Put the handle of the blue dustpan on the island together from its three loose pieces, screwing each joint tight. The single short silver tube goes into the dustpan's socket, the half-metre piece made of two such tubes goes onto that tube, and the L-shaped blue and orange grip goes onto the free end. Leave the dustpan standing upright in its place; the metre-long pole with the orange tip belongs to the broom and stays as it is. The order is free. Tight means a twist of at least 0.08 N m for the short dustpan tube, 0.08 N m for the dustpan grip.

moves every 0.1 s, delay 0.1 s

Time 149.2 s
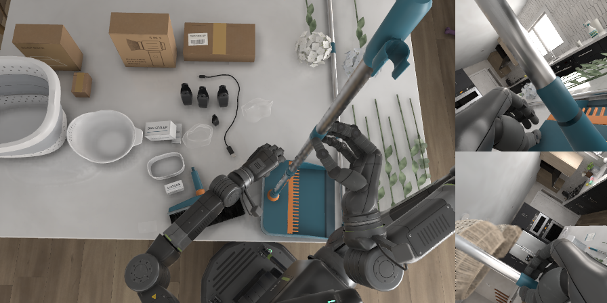C574 R544644297426483565567496574018t515527624i520560625m504561625r488560621l473557609e625670286 L546786323549581532440558445008t515464624i521442626m503441625r487441622l473439609e454758240

Ri501506500m500505500l500510500 Lt498509502
Rt500498500
Rt500501500m500502500r500502501l500505500
R499499501500495500500t500496500i501506500m500507500r500507501l500508500e508508503
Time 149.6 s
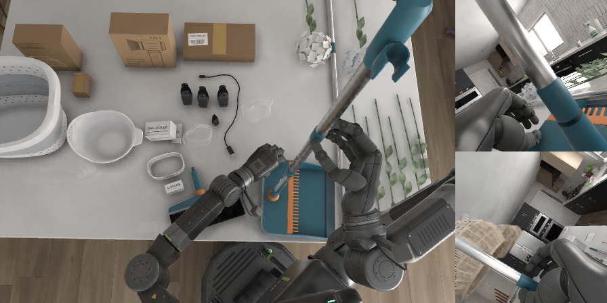C574 R544644297426482565567496574028t515524624i520567625m504566625r488567621l473567609e625670286 L546786323549581532440558445008t515464624i521442626m503441625r487441622l473439609e454758240

R500499503500487500500t500495500i500507500m500508500r500508500l500508500e519522509
R501500505500478500500m500506500r500506500
R501500505500472500500
R501500507500468500500
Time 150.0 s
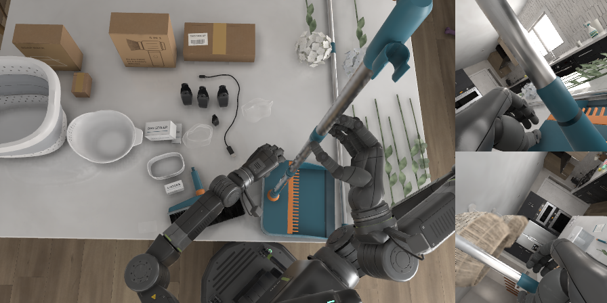C574 R544644297416483551552496585039t515520624i521573625m504574625r488574622l473576609e632678291 L546786323549581532440558445008t515464624i521442626m503441625r487441622l473439609e454758240

R500500507500467499500
R498500506500468499500 Lt499510501
R497499506500468500500
R497499506501467500500
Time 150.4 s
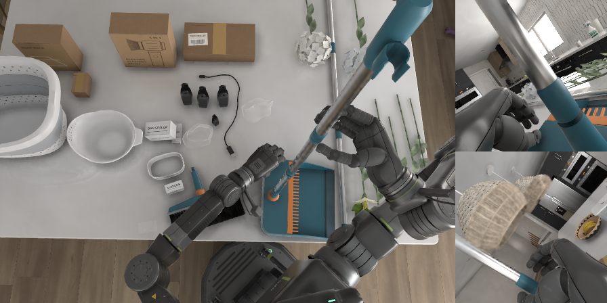C574 R544644298401483502502496600040t515519624i521574625m504574625r487575622l473576609e637708308 L546786324549581532440558445008t515465624i521442626m503441625r487441622l473439609e454758240

R497499506501467500500
R496500506500467500500
R495500505500467500500 Lt498509502
R494499505500467500500
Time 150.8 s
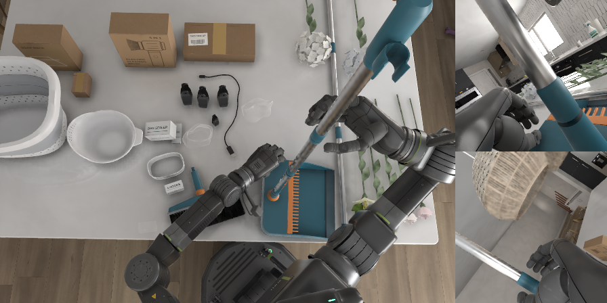C574 R544644299410483460461496592040t515519624i521574625m504574625r487575622l473576609e637719311 L546787324549581532440558445009t515465624i521442626m503441625r487441622l473439609e453758239

R493499505500467500500 Lt498508502
R493499504500467500500
R493499503500467500500
R493499502500468500500e486478508
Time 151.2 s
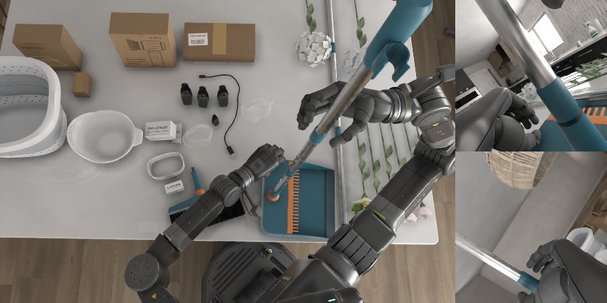C574 R543644300439483423422496563040t515519624i521574625m504574625r487575622l473576609e635719313 L546787324549581532440558445008t515465624i521442626m503441625r487441622l473439609e453758239

R492499501500467500500
R492499500500467500500
R493499499500467501500
R493499498500467501500e463474515
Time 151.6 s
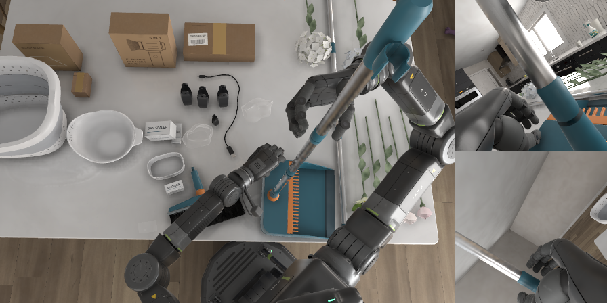C574 R542644300481483403402497520040t515519624i521574625m504574625r487575622l473576609e627707317 L546787324549581532440558445008t515464624i521442626m503441625r487441622l473439609e453758239

R493499497500467500500t500501500i500501500r500499500e458477516
R493500496500467500500t500503500i501500500r500498500l500498500
R493500495500467500500t501511499i500496500m500498500
R494499495500470500500t500503500i500500501m500499500l500499500 Lt498508503
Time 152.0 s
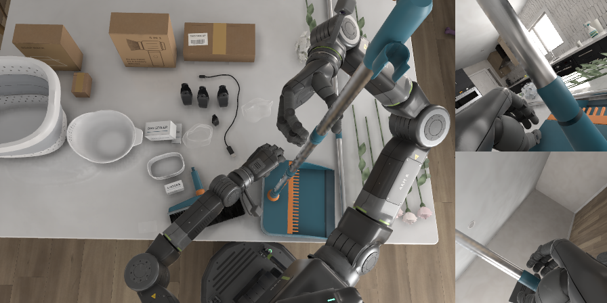C574 R541644299534482408406496466038t515521624i521574625m504574625r488574622l473575609e605695324 L546787324549581532440558445008t516464624i521442626m503441625r487441622l473439609e453758239

R495499495501475500500t501510498i500495499m500496499
R498499495501484500500t500495500i501500500m500499500
R500499497500493500500i500499500
Ri500502501 Lt497510501
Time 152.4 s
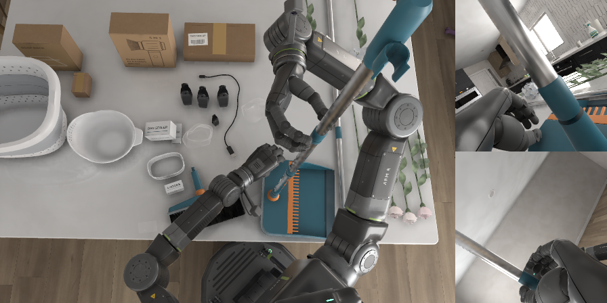C574 R540644299560483422420496440028t516528623i521571625m504572625r488573622l473575609e595692326 L546786324549581532440558445007t516463625i521442626m503441625r487441622l473439609e454758239

Lt496510501
Lt496510501
hold
hold
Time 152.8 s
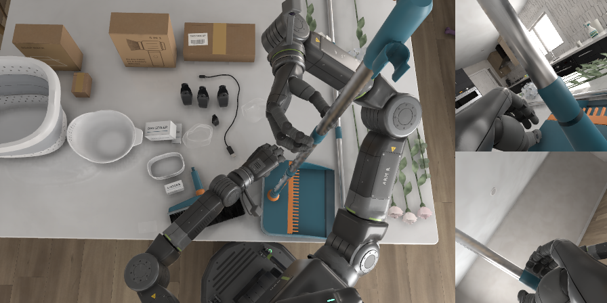C574 R541644299561483423421496439036t515521624i521573626m504572625r488573622l473575609e594692326 L546786324549581532440558445008t515464625i521442626m503441625r487441622l473439609e454758240

R500499497 Lt496510501
hold
hold
R500499498
hold
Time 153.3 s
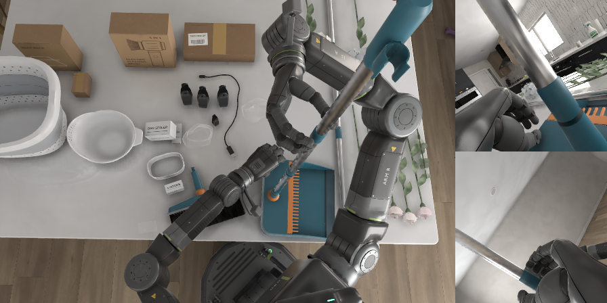C574 R541644298561483423421496439036t515521624i521573626m504572625r488573622l473575609e595692326 L546787324549581532440558445008t515464624i521442626m503441625r487441622l473439609e454758240

Rt500502500i500498499m500498500r500498500l500498500
R498499499t500506500i500495499m500499500
Rt500502500i500497500m500498500r500497500
R498499499t500503500i500497500m500496500r500495500l500496500
Rt500503500i500496500r500495500l500496500
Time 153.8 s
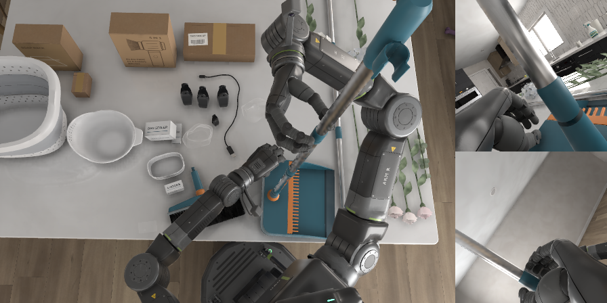C574 R541644298561483423421496439030t515525624i521569625m504570625r488570622l473573609e594692326 L546787324549581532440558445008t515464624i521442626m503441625r487441622l473439609e454758240

Ri500496500m500496500r500495500l500496500
Ri500496500m500496500r500495500l500495500
Rt500503500i500496500m500496500r500495500l500495500
Ri500496500m500496500r500495500l500495500
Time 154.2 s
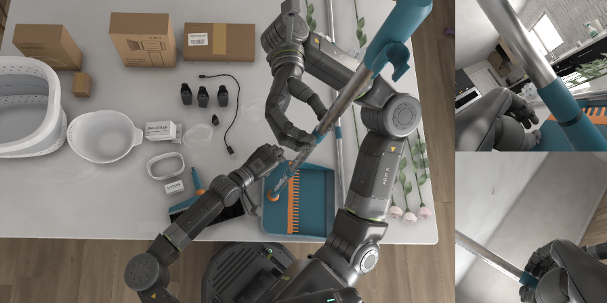C574 R540644298561483423421496439022t515528624i521564625m504565625r488564622l473567609e594691326 L546787324549581532440558445008t515464624i521442626m503441625r487441622l473439609e454758240

Rt500503500i500496500m500495500r500495500l500495500
Rt500498500i500501500r500495500l500495500
Rm500495500r500499500l500494500
Rt500501500i500499500m499500500r500498499
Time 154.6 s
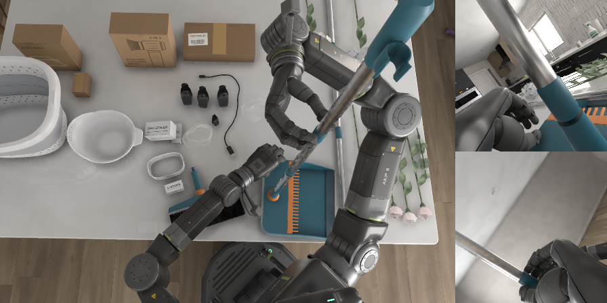C574 R540644298561483423421496439019t515527624i521562625m504560625r487559622l473561609e594691326 L546787324549581532440558445008t515464624i521442626m503441625r487441622l473439609e454758240

R500500499t501512497i500493498m500499499r500497499
Rt502521494i499488497m500496498
Rt502526491i499487496m501493497r501495498 Lt496509502
Rr501494498
Ri499486495m500492497
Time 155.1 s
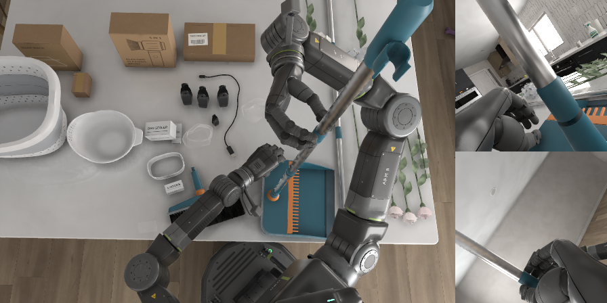C574 R541644298561483423421496439015t516530624i521561625m504560625r487559622l473557609e594692326 L546787324549581532440558445008t515464624i521442626m503441625r487441622l473439609e454758240

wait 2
Ri500487495
R500500500500505500500
R501500500500510500500
R503500501501515499500
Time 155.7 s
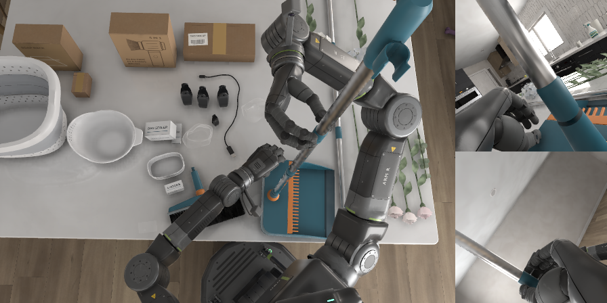C574 R540644298559483421419495441015t516530624i521560625m504559625r487559622l473557609e595692326 L546787324549581532440558445008t515464624i521442626m503441625r487441622l473439609e454758240

R503500501501518499500
R503499501500520500500
R503500501500520500500 Lt497510502
R503500501500520500500
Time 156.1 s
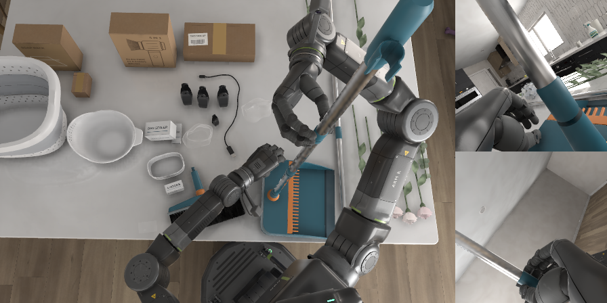C574 R541644299538483409407496462015t516530624i521560625m504559625r487559622l473557609e606695324 L546787324549581532440558445008t515464624i521442626m503441625r487441622l473439609e454758240

R503500500501520499500
R503499500501520499500
R503499500500520500500
R503500500500520500500t500524491m501493497
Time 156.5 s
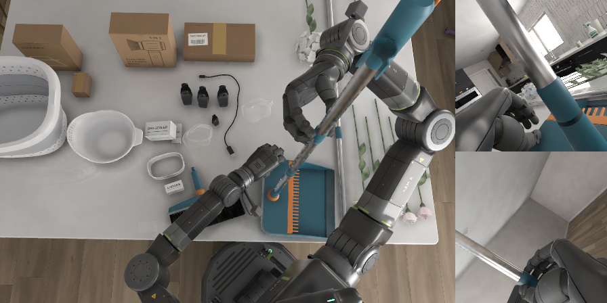C574 R541644299506483402400496495015t516530624i521560625m504559625r487559622l473557609e620702319 L546786324549581532440558445008t515464624i521442626m503441625r487441622l473439609e454758240

R503500499500520499500
R503499499500520499500
R503499499500520500500
R503499499500520500500
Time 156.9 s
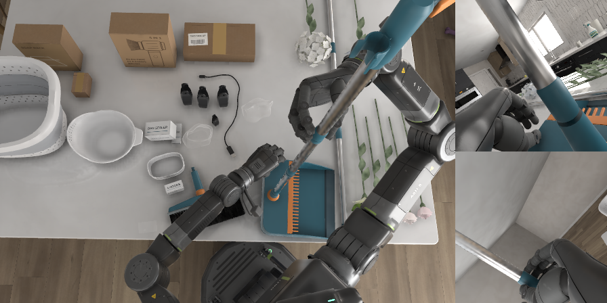C574 R541644299481483403402496520015t516530624i521560625m504559625r487559622l473557609e627708317 L546786324549581532440558445008t515464624i521442626m503441625r487441622l473439609e454758239

R503500498500520499500
R502500498500520499500
R502500498500519499500
R502500498500519499500
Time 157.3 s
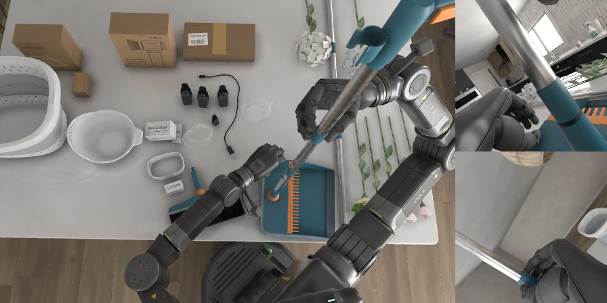C574 R542644299453483413412496548015t516530624i521560625m504559625r487559622l473557609e633715314 L546786323549581532440558445008t515464624i521442626m503441625r487441622l473439609e454758239

R502500497500520500500 Lt498510502
R502500497500520500500
R502500497500519499500
R501500497500520499500
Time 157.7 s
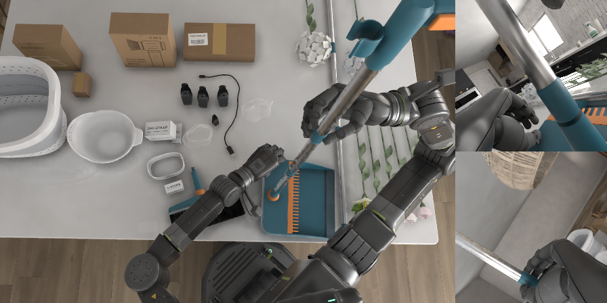C574 R542644299431482430430496571015t516530624i521560625m504559625r487559622l473557609e636721312 L546786323549581532440558445008t515464624i521442626m503441625r487441622l473439609e454758239

R501500497500520499500
R501500497500520500500
R501500497500520500500
R501499496500519499500 Lt498510502
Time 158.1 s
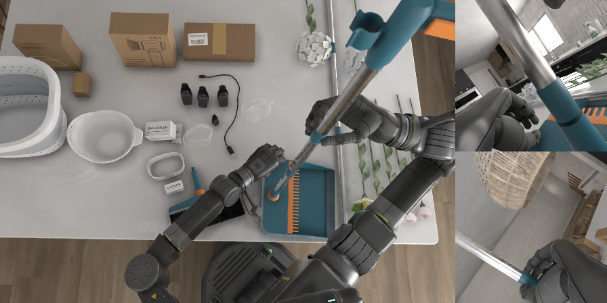C574 R543644299413483453453495588015t516530624i521560625m504559625r487559622l473557609e636720311 L546786324549581532440558445008t515464624i521442626m503441625r487441622l473439609e454758239

R500499496499519499500
R500500496499520500500
R500500496500520500500e499479495
R500499496500520500500
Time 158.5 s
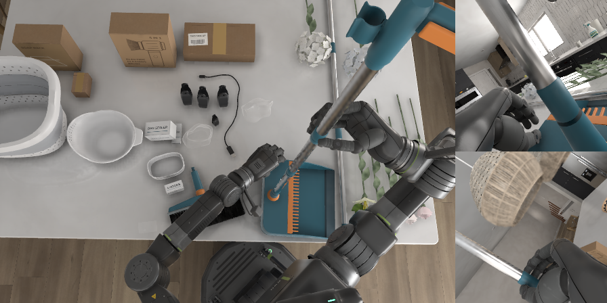C574 R543644299404483480481496598015t516530624i521560625m504559625r487559622l473557609e637714309 L546786324549581532440558445008t515464624i521442626m503441625r487441622l473439609e454758239

R500499496500520500500
R500499495500519500500
R499499496499519500500
R499499496499519500500r501493497
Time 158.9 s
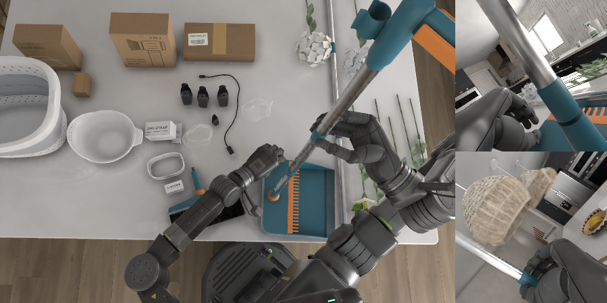C574 R543644298402482509510495599015t515530624i521560625m504559625r487559622l473557609e637701305 L546786324549581532440558445008t515464624i521442626m503441625r487441622l473439609e454758239

R499499496500520500500 Lt498511502
R498499495500520499500
R498499495500519499500
R498500496500519500500
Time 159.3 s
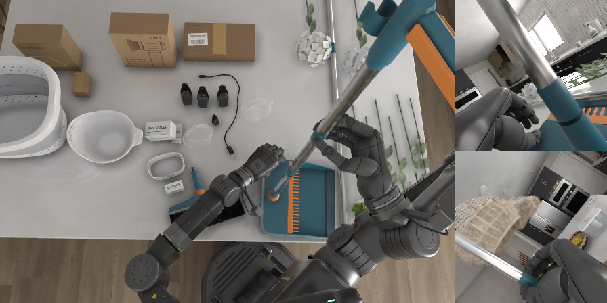C574 R543644298409482537539495592015t515530624i521560625m504559625r488559622l473557609e634686296 L546786324549581532440558445008t515464624i521442626m503441625r487441622l473439609e454758239

R498500496500519500500
R497499496499517500500e489472470
R498499497499513500500e491479474
R499499498500507500500
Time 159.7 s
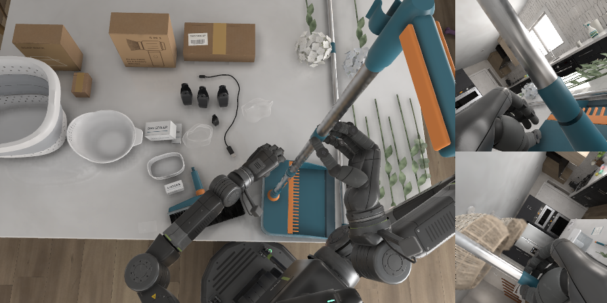C574 R543645297422482560562496578015t515530624i521560625m504559625r488559622l473557609e629672284 L546786324549581532440558445008t515464624i521442626m503441625r487441622l473439609e454758240

hold
Lt498511501
hold
Rt501519494i499490497m500495498r500496498
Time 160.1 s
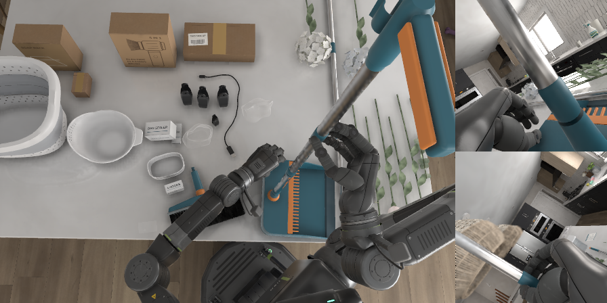C574 R543645297426482565567495574015t515530624i521560625m504559625r488559622l473557609e628669281 L546787324549581532440558445008t516465624i521442626m503441625r487441622l473439609e454758240

Rt500506498i500497499m500498499r500499499
Rt500499500i500501500m500501500r500501500l500501500 Lt497510502
Rt500499500i500501500m500501500r500501500l500502500
Rt500499500i500502500m500502500r500502500l500503500
Rt500499500i500503500m500503500r500503500l500503500 Lt497509503
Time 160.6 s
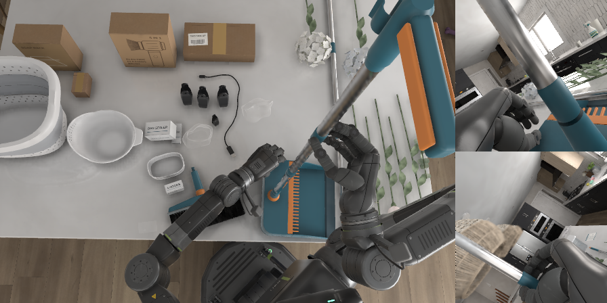C574 R544644297426482565567496574018t515527624i521561625m504560625r487560622l473558609e628669281 L546787324549581532440558445009t515465623i521442626m503441625r487441622l473439609e454758240

Rt500497500i500505500m500506500r500506500l500506500
Rm500506500r500507500l500508500
Rt500499500l500508500 Lt498509502
Rt500501500
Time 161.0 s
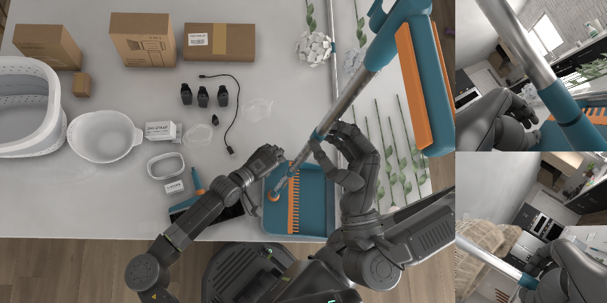C574 R544644297426482565567496574026t515525624i521566625m504566625r487566622l473565609e628669281 L546786323549581532440558445008t515464625i521442626m503441625r487441622l473439609e454758240

R498500501500499500500t500499500i500503500m500503500r500503500l499505500
R499500502500492500500t500494500i500508500m500507500r500507500l499508500
R500500503500484500500i500507500
R501500506499475500500 Lt498510501
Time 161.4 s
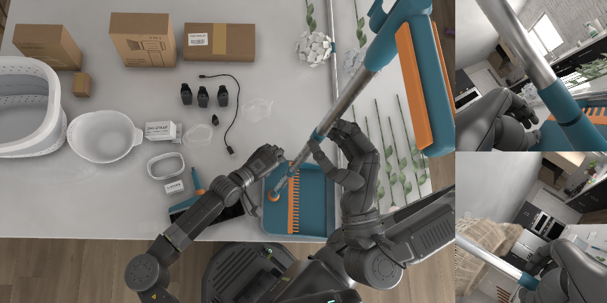C574 R543645297423482562563496577031t515524624i521570625m504570625r487571622l472573610e629671283 L546786323549581532440558445008t515464625i521442626m503441625r487441622l473439609e454758240

R501499507500470499500
R500500507500468499500
R499500506500468500500
R497499506500467500500
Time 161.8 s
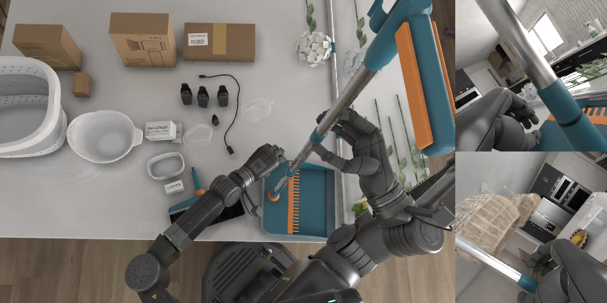C574 R544645298405483526527496596040t515519624i521574625m504574625r487575622l472577609e637693299 L546786324549581532440558445009t515465624i521442626m503441625r487441622l473439609e454758240

R497499506500467500500
R496500506500467500500
R496500506500467500500
R495499506500467500500
